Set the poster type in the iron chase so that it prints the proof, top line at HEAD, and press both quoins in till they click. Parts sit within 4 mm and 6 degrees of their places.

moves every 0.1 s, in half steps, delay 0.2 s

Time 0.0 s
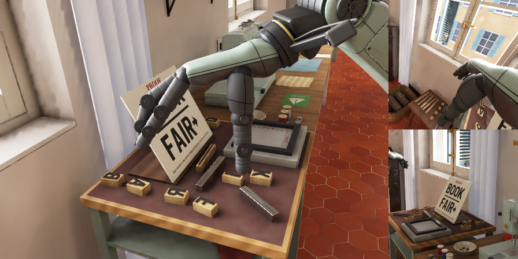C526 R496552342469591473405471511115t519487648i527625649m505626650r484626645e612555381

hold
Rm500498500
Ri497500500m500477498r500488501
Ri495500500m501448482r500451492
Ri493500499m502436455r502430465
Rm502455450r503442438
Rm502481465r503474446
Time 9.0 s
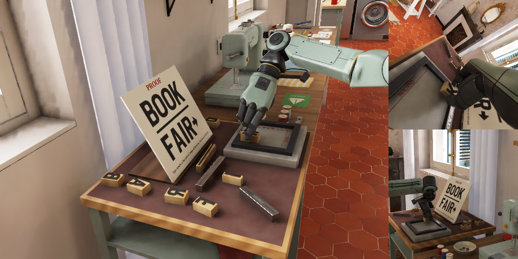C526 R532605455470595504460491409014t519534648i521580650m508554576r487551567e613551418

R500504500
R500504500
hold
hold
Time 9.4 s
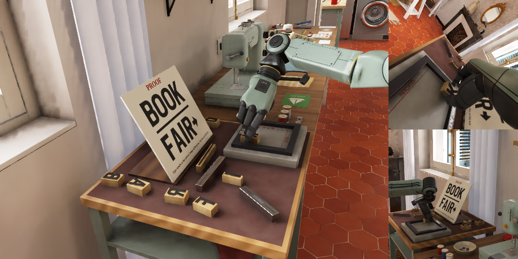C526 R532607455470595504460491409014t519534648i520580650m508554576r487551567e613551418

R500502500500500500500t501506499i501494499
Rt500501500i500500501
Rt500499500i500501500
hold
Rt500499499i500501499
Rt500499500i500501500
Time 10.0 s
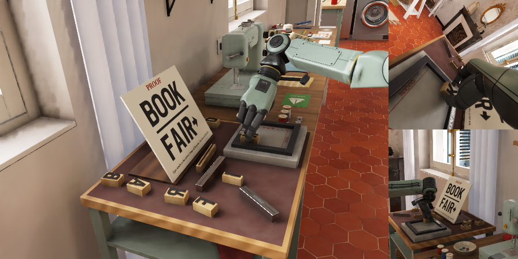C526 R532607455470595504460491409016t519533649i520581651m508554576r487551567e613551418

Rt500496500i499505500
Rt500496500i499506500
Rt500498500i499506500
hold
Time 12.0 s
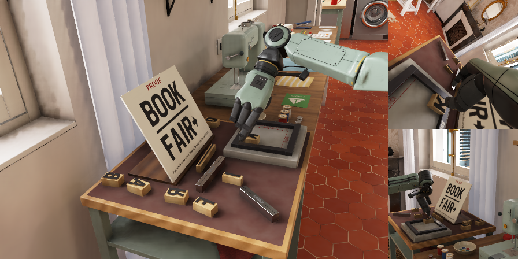C526 R527601445471595509457496410020t519529648i520584650m508552589r487548580e614554411

R448508407490508508500r500500501
R448506407490508506500
R448506407489510504500
R447508405494510502500
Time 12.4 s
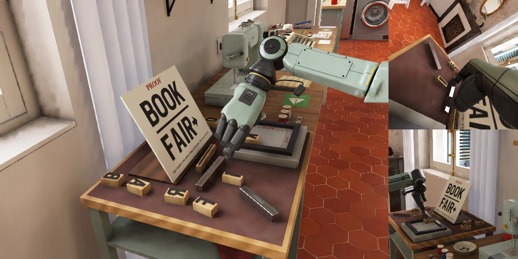C526 R516603424469595510451493413019t520529648i520583650m508553590r487548580e616555402

R447508403502510495500
R449506410509510490500
R458504426512508491500
R470506447509506496500
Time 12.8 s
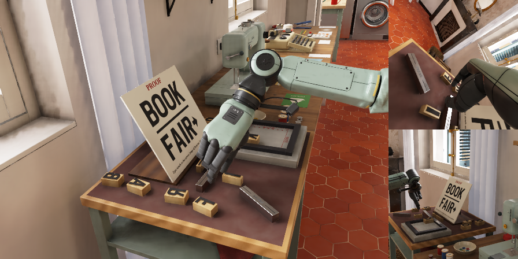C526 R504604403472595510445492417020t519529648i520583650m508553590r487548580e615556397

R484510470504502499500
R493508488500500500500
R497504497
hold
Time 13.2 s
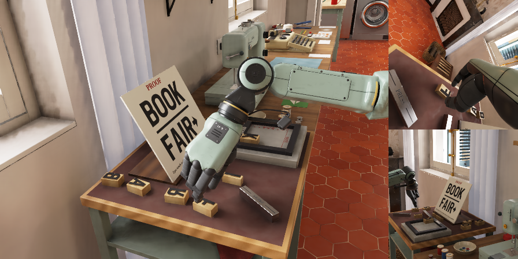C526 R498606391477596518441501420020t519529648i520583650m508553590r487548580e610555394

R500502500
hold
hold
hold
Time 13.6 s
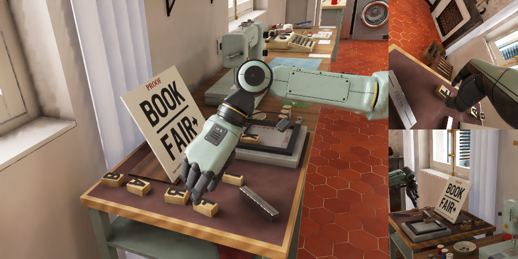C526 R498607391477596517441500419020t519529648i520583650m508553590r487548580e610555394

R500508500
R500516500
R500520500
R500522500
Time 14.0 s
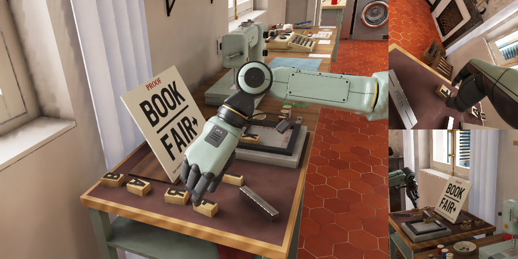C526 R498608391477596517441500419020t519529648i520583650m508553590r487548580e610555394

R500520500
R500514500
R500508500
R500504500
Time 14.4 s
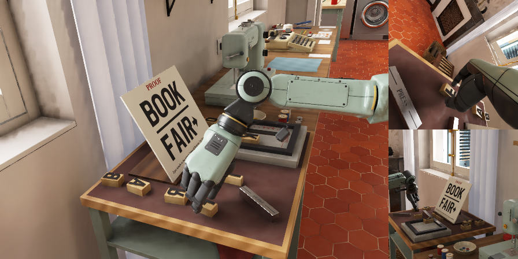C526 R498613391477596517441500419020t519529648i520583650m508553590r487548580e610555394

R500502500
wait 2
Rt500503500i500497500
Rt500504500i500496500
Rt500504500i500496500
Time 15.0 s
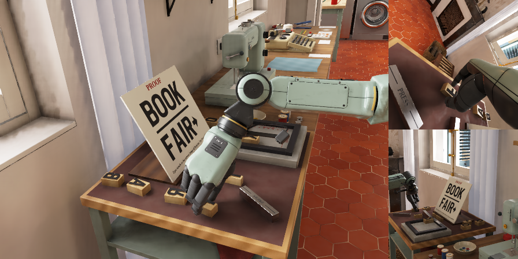C526 R498614391477596517441500419020t519529648i520583650m508553590r487548580e610555394

Rt500503500i501496500
Rt500503500i501496500
Ri501496500
Rt500503500i500496500
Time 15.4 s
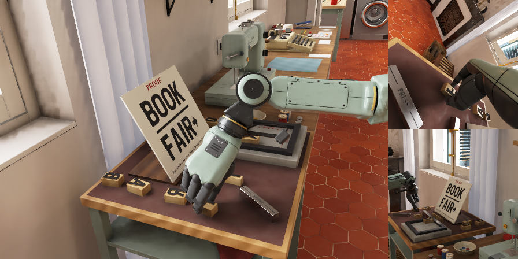C526 R498614391477596517441500419013t520533648i521578650m508553590r487548580e610555394

Rt500502499i500497499
Rt501506499i501493498m500500497r500500497
Rt501511497i502489496m500499496r500500496
R500494500t501512497
R500480500t501512497i501489497m500500496r500500497
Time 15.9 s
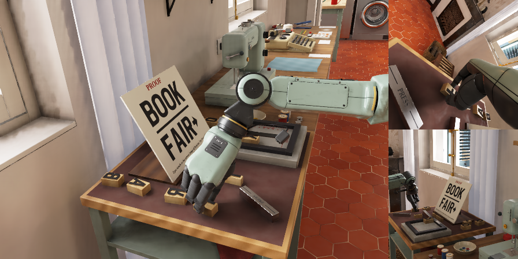C526 R498614391477596517441500419011t520535648i521576650m508553588r487549578e610555394

R500472500m500500496r500500497
R500472500m500500496r500500497
R500478500m500500496r500501497
Rm500500496r500501497
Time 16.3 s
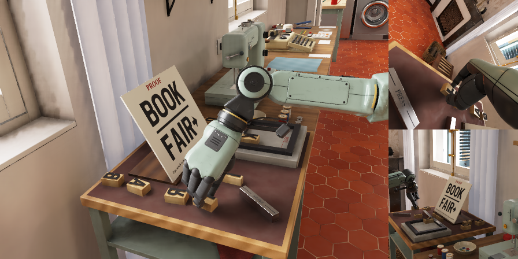C526 R498609391476596517441500419009t520535648i521575650m508552583r487549574e610555394

hold
R500500500m500500497r500501497
hold
Rm500501498r500501498 B496500500
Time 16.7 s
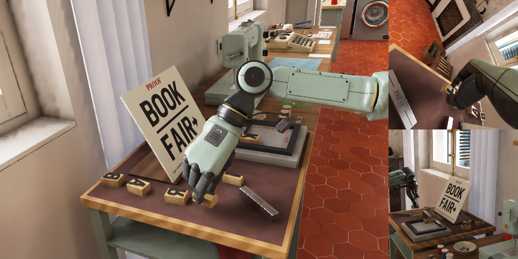C526 R498607391477596517441500419009t520535648i521575650m509552579r487550570e610555394

B485500500
B471500500
R508494499501500502500 B462500500
B461500500
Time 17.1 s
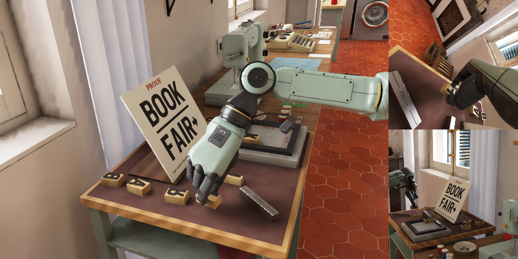C526 R501608390477596517441500419010t520535648i521575650m509553576r487551568e612555394

R502498499 B468500500
B481500500
hold
hold
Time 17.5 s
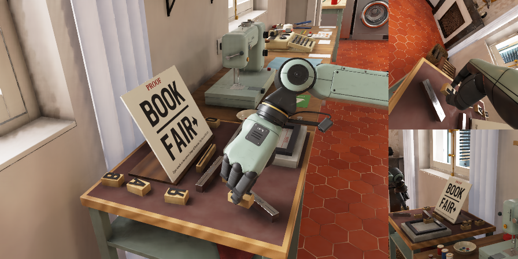C526 R518606388476595518441500419010t520535648i521575650m509553576r487551568e628555391

hold
hold
hold
R510486513498498501500
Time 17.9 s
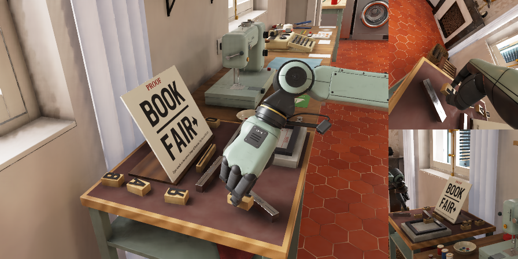C526 R517608388476596517441500419010t520535648i521575650m509553576r487551568e630555391

R515474533496498501500
R525464552493496505500
R538458569490494508500
R548470584491492510500
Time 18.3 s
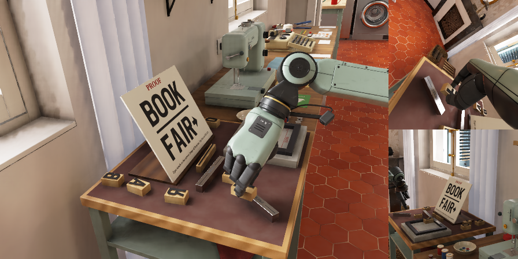C526 R520603392475596515442498419010t520535648i521575650m509553576r487551568e631555392

R552486593492490507500
R551496596499492503500
R551500596506494500500
R551502596509494496500
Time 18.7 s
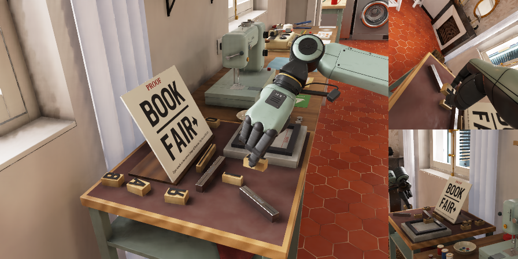C526 R530597411467594507448488416010t520535648i521575650m509553576r487551568e636556396

R553500595510494494500
R553500595512492493500
R551502596512494493500
R550502599510494492500
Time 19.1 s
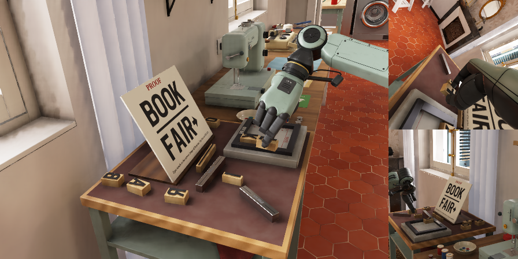C526 R541597432468594512452495412010t520535648i521575650m509553576r487551568e637555402

R551500596507494491500
R552500598502494493500
R551500596498494494500
R543500582496494495500
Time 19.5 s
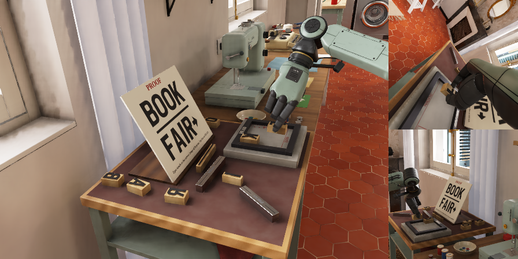C526 R552597454471595515457501410010t520535648i521575650m509553576r487551568e635553410

R534502564
R522508539499498498500
R510510520
R503508507
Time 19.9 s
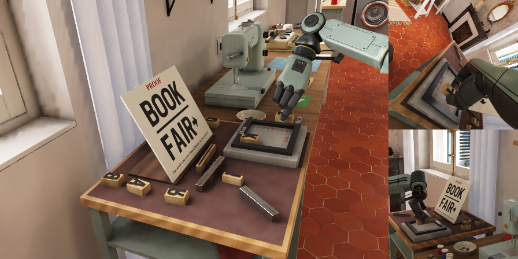C526 R560598471472595512460500408010t520535648i521575650m509553576r487551568e632549422

hold
R500502500
hold
hold
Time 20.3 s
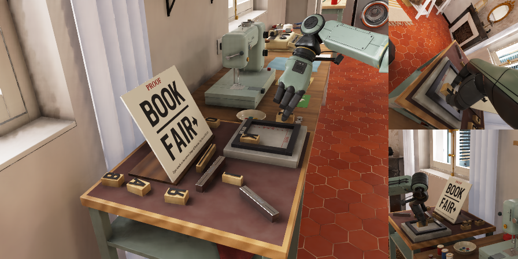C526 R561599472472595512460500408010t520535648i521575650m509553576r487551568e632548424

hold
R497498497505500496500
R494500496510500492500
R496506495510500492500
R499512496507500495500
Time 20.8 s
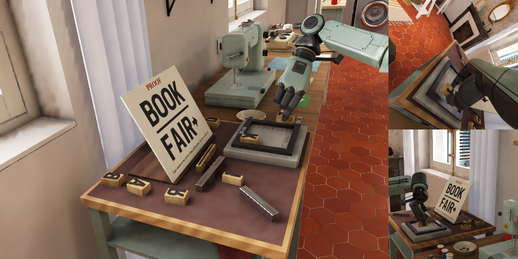C526 R561600472474596513460502408010t520535648i521575650m509553576r487551568e632548424

R499516498
R500518500
R500518500
R500518500
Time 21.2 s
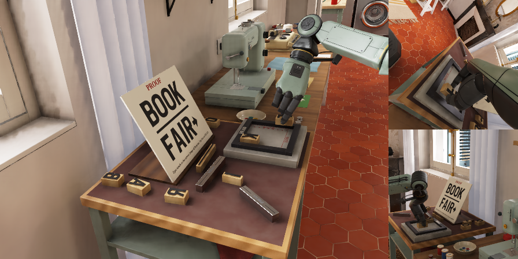C526 R561602471477596518460508409010t520535648i521575650m509553576r487551568e631549422

R503514501
R503510501
R500508500
R500506500
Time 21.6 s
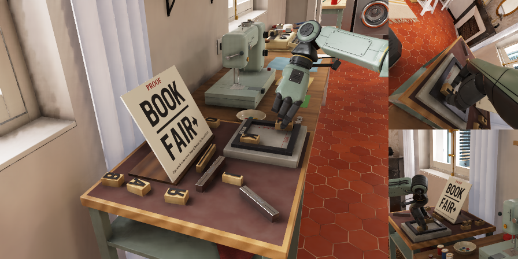C526 R561606472477596518460508409010t520535648i521575650m509553576r487551568e632549422

hold
hold
Rt501506499i501495499
Rt501500500i500499500
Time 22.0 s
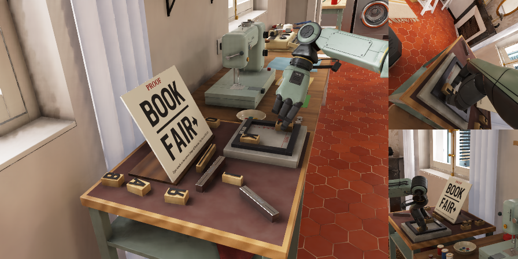C526 R561607472477596518460508409010t519535648i521575650m509553576r487551568e632549422

Rt500499500i500501500
hold
Rt500499500i500500499
Rt500498500i500500499
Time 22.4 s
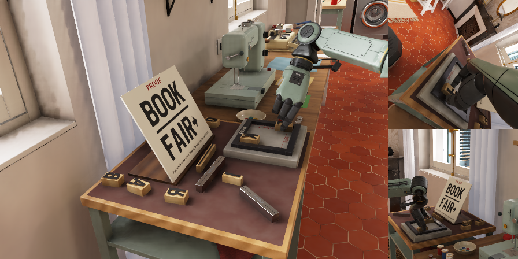C526 R561607472477596518460508409012t519535648i521578650m509553576r487551568e632549422

Rt500495500i499503500
Rt500495500
Rt501495500i500502500
hold
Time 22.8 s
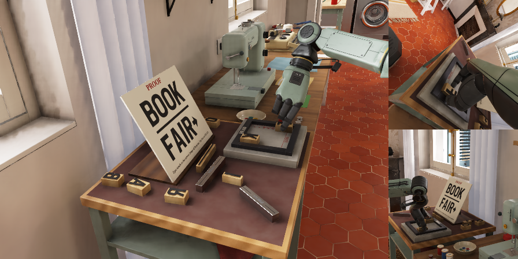C526 R561607472477596518460508409015t519532648i520579650m509553576r487551568e632549422

R500492500t501497501
R500480500
R500470500t500501500i500501500m500499505r500499504
R500468500t500502500m500500507r500499506
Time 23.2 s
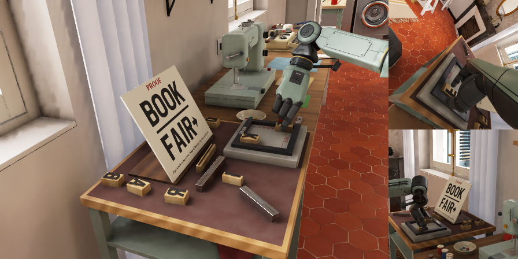C526 R561606472477596518460508409020t520528648i520580649m509553576r487551568e632549422

R500476500i500502500m499500507r500499506
Rr500499507
Rm500500503r500499506
R500500500m500500503
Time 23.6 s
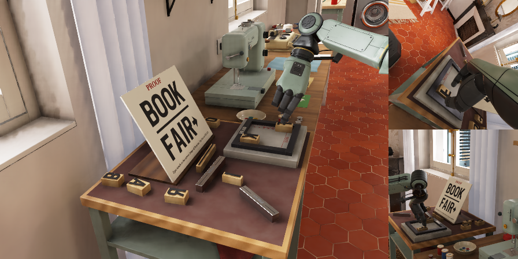C526 R561600472477596518460508409019t520529648i520582649m508553583r487549574e632549422

hold
R491494504500506500500t500495500i499505500m500500503
R477486511498514501500t500491500i499508500
R459482522495526504500t500489500i499511500m500500502
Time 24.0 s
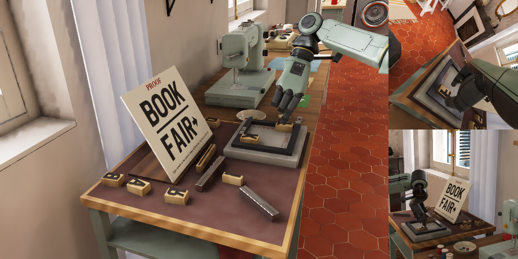C526 R561600472477596518460508409019t520529648i520583649m508553587r487549579e631549422

R442484532496540510500
R431490538494550517500m500500501
R427496539490558523500
R427498539488560524500
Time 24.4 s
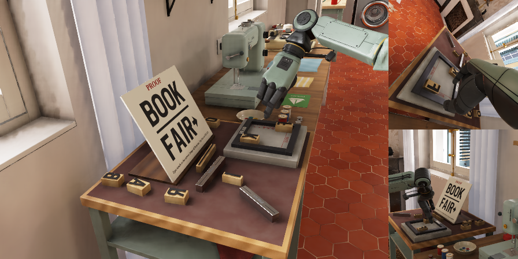C526 R550597477477595520439502421036t520519648i519594649m508553589r487549579e629547424

R429500537487562522500
R430500536485562521500
R431500538485562521500
R433502537487560516500
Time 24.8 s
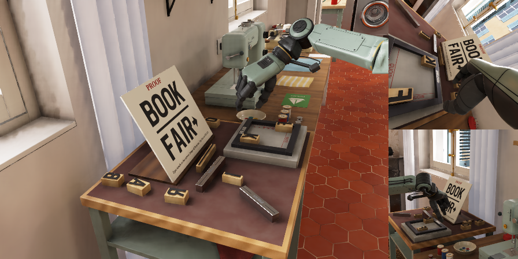C526 R534596486473594522411484457037t520518648i519595649m508553589r487549579e628547424

R436504534489558511500
R439506531491554504500
R449514522498546494500
R455518518503538486500
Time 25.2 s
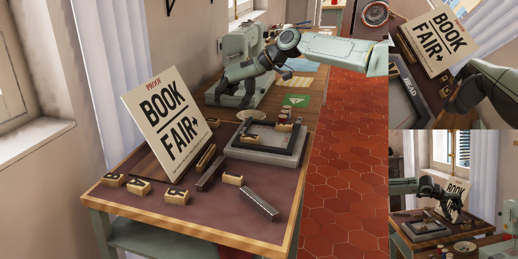C526 R519597494475594522404474502037t520518648i519595649m508553589r487549579e623546423

R459522516503536481500
R460522518504532483500
R463526515505528485500
R468526513506524487500
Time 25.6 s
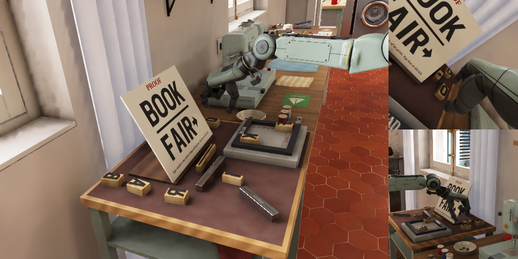C526 R510602498493596527406484530037t520518648i519595649m508553589r487549579e612540424

R481520507506516493500
R492514501504508499500
R497508499
hold
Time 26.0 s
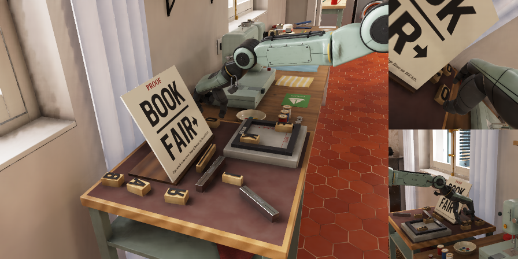C526 R505607501504595530411490544037t520518648i519595649m508553589r487549579e600531427

R500502500
R500502500
hold
hold
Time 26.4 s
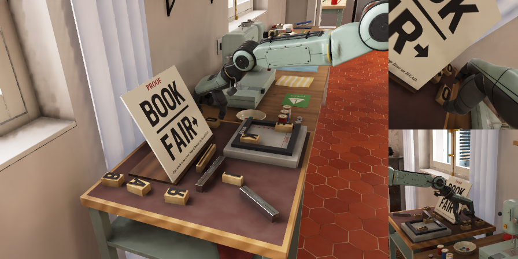C526 R505608501504595530411490544037t520518648i519595649m508553589r487549579e599530427

R502508499
R504516499502500499500
R502520499
R499522498
R499520498
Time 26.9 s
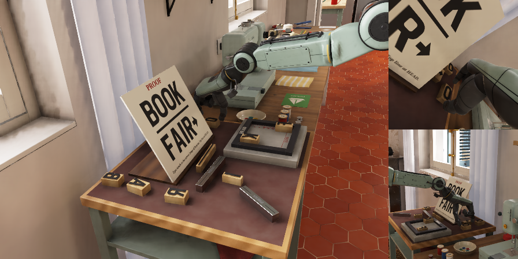C526 R505609501504595531411490544037t520518648i519595649m508553589r487549579e599530427

R500516500
R500510500
R500504500
hold
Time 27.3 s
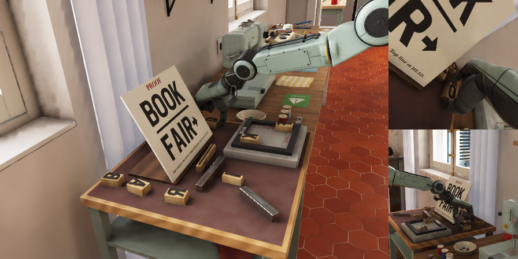C526 R505614501504595531411490544037t520518648i519595649m508553589r487549579e597528428

hold
Rt500504500i500497500
Rt500506500i500495500
hold
Rt500504500i500496500
